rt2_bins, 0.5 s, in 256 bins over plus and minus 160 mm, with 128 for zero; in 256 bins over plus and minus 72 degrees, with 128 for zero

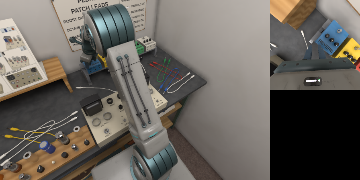R 669 41 163, 32 18 -93, 75 -65 13, 21. Base. Head -30 50. Camera -10 112 666, 56 -32 -76, -50 -87 0

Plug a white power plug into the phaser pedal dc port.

0 134 198 70 126 126 146 207 128 128 128 128 128
